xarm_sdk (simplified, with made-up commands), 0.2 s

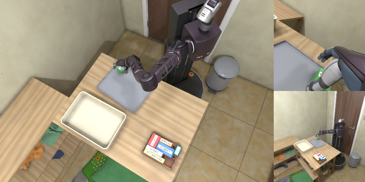R -84 -533 902, 3 -21 -98, -83 -55 9, 67, tips 12 0 105, 20 79 106, 5 80 105, -8 34 56, -18 33 50. Base. Camera 624 -607 2148, -37 9 -92, 39 92 -7
arm.set_servo_cartesian([-84.4, -532.9, 901.6, 174.7, -11.3, -55.5])
arm.set_gripper_position(708)
arm.move_thumb(12.4, -0.4, 105.0)
arm.move_index(19.9, 78.8, 105.7)
arm.move_middle(5.2, 79.8, 105.4)
arm.move_ring(-8.0, 34.1, 55.7)
arm.move_little(-18.1, 32.8, 50.3)
base.move(0.0, 0.0, 0.0)

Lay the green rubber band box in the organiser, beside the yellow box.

arm.set_servo_cartesian([-122.7, -512.8, 893.0, 177.2, -12.2, -61.5])
arm.set_gripper_position(709)
arm.move_thumb(12.6, -0.6, 105.0)
arm.move_index(19.9, 79.0, 105.7)
arm.move_middle(5.2, 80.0, 105.4)
arm.move_ring(-8.0, 34.2, 55.8)
arm.move_little(-18.0, 32.6, 50.7)
base.move(-0.1, 0.1, 0.0)
